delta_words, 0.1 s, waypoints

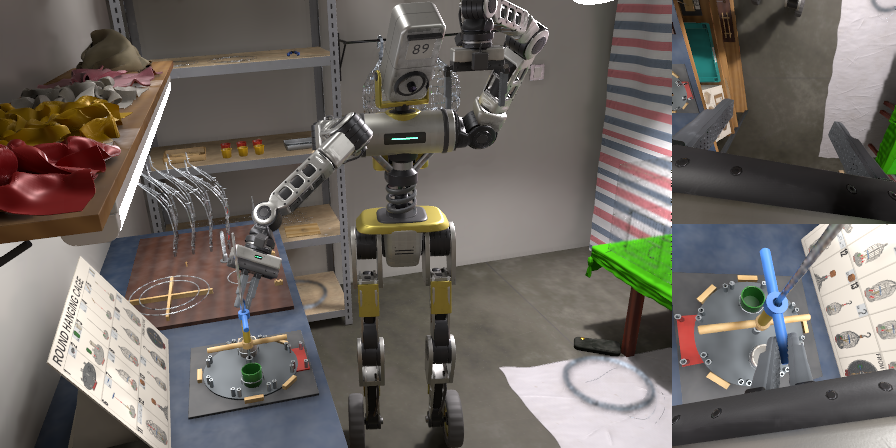R -245 641 1108, -27 75 -61, -86 -47 -19, 10. L 305 260 1312, 0 100 0, 100 0 -1, 110. Base. Camera 791, -2 38 92, 100 6 0

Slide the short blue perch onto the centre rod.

R left 1 tipaway 0 close 10 L right 0 B500500500
